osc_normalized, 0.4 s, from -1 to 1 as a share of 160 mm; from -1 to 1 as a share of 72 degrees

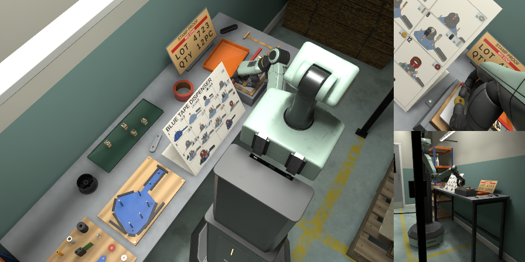R 516 355 939, 0 0 -100, -16 99 0, 5, tips 22 38 128, 24 73 129, 8 52 87, -13 48 77. Base. Camera -448 -60 2296, 40 30 -87, 56 -83 -2

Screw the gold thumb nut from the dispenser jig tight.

[0.001, -0.010, 0.003, 0.002, 0.002, -0.476, 1.00, -0.003, -0.008, 0.008, -0.002, 0.007, 0.008, 0.000, 0.001, -0.028, 0.000, 0.001, -0.022, 0.000, 0.000, 0.000]
